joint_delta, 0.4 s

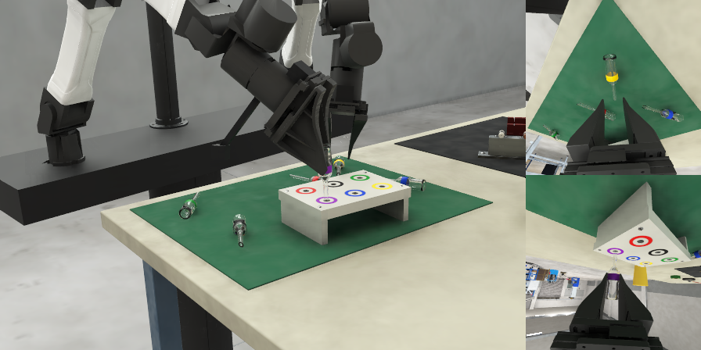R joints 11 31 90 8 79 -9, 603 -166 103, 71 33 -62, -42 91 0, 19. L joints 31 40 75 52 80 -16, 436 52 45, 10 -26 -96, 75 65 -10, 32. Camera 1193 -773 359, -73 62 -30, 66 75 -5

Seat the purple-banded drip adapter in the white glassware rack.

R500516521465500500496 L501513517467500501500
